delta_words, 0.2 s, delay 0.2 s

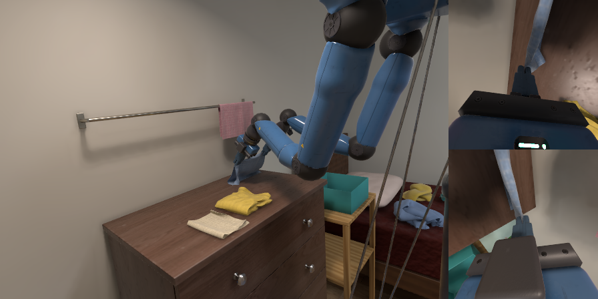R 177 258 1234, -46 76 46, -54 -64 54, 2. L 34 257 1091, -46 76 45, 54 64 -54, 2. Base. Camera 558, -2 18 98, 100 10 0

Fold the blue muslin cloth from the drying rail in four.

R right 18 down 25 near 18 close 2 L right 18 down 26 near 18 tipaway 0 close 2 B500500500
